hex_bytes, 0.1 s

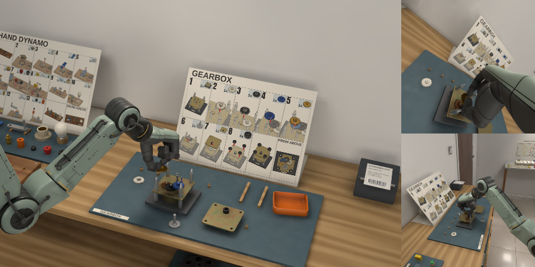R -67 961 1351, 16 98 -8, 61 -4 79, 0, tips 22 44 128, 25 68 131, 8 54 76, -13 52 67. Camera 1944, 2 53 85, 100 -4 0

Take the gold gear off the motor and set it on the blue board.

8497C17FE8027FB844FFF800800800800800800800800800800800800
